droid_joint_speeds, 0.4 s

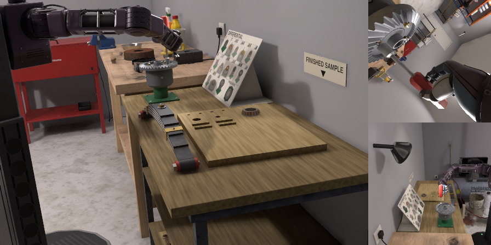R joints 90 53 -114 81 36 48 -43, 609 -142 292, 87 48 11, -49 87 1, 22, tips 15 21 105, 21 56 106, 4 56 107, -8 37 47, -19 35 42. Torso joints 722. Base. Camera -660 -1612 514, 64 70 -31, 72 -69 -7

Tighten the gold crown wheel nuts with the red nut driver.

[-0.01, 0.00, 0.00, 0.00, 0.00, 0.01, -0.01, 0.91, 0.000, 0.000, 0.000, 0.000, 0.000, 0.000, 0.000, 0.000, 0.000, 0.000, 0.000, 0.000, 0.000, 0.000, 0.000, 0.000, 0.000, 0.000, 0.000]
